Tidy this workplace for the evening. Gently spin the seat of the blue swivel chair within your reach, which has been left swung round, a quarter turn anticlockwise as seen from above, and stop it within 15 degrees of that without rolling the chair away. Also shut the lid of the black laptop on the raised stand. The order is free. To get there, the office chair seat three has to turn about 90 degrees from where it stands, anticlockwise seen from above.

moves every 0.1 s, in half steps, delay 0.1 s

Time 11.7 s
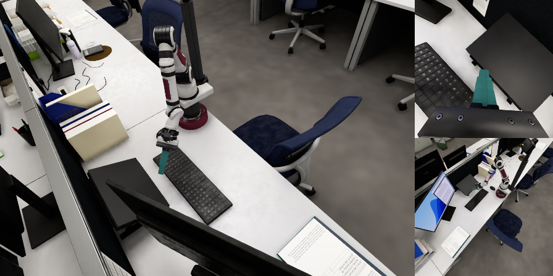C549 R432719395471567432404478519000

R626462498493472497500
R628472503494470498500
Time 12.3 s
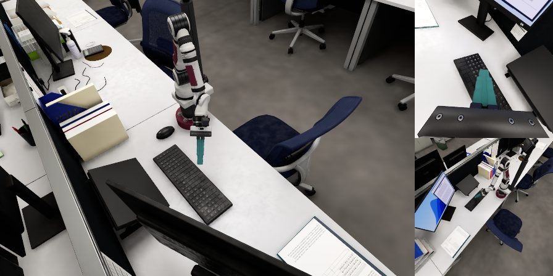C549 R474711398493563422403478491000

R629520528500470500500
R626530531500470500500
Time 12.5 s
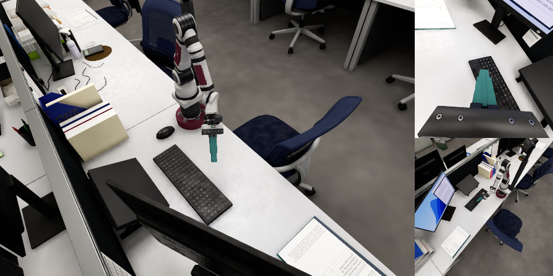C549 R488712401501562422404478481000

R622540534500472500500
R619546537502474501500
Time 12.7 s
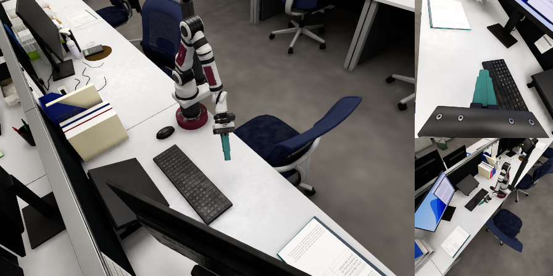C549 R501716404508562422407477472000

R609550539502474501500
R601554538502476501500
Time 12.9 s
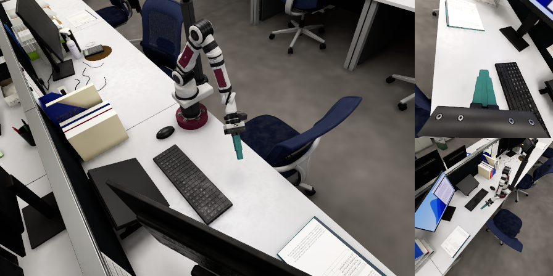C549 R514722408514563423410476464000

R589552535502480501500
R575548532502482501500
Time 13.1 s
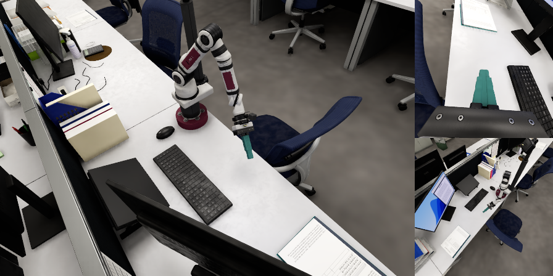C549 R524728412519563424413475457000

R563542525502484501500
R554536521502486501500
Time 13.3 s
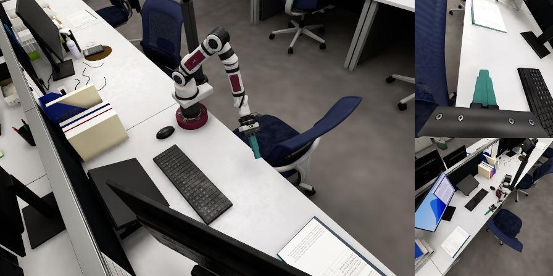C549 R531733416523563426416474452000

R544530520501488498500
R535524516501492498500
